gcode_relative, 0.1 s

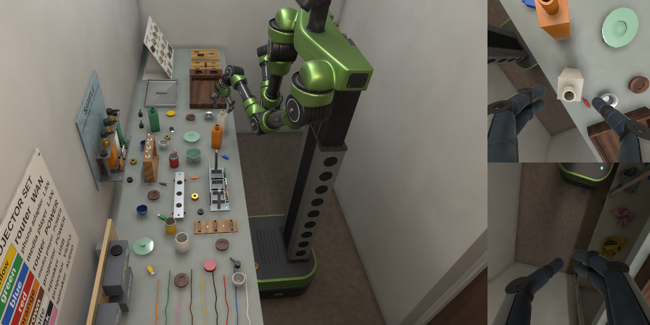R -1 -656 147, 0 0 -100, 94 34 0, 15, tips 0 -16 146, 12 15 147, -12 15 147. L 314 -397 165, -5 3 -100, 83 -55 -5, 69, tips 0 44 145, 12 -42 147, -12 -43 147. Base. Camera 465 1187 1288, -13 -71 -69, -99 12 7

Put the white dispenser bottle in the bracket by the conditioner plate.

T1 G91 G1 X0.0 Y0.0 Z0.0 A0.0 B0.0 C0.0 S14.8
T2 G91 G1 X-0.3 Y0.5 Z-10.3 A0.0 B0.0 C0.0 S69.9
